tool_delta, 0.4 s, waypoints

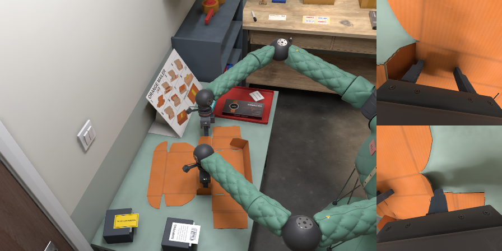R -29 1268 1136, -1 96 -27, 5 27 96, 0. L -42 1305 878, -1 100 0, 5 0 100, 75. Base. Camera 1320, -7 72 69, 100 10 0

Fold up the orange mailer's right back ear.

R500422511491500500500 L500499506500500500501 B500500499
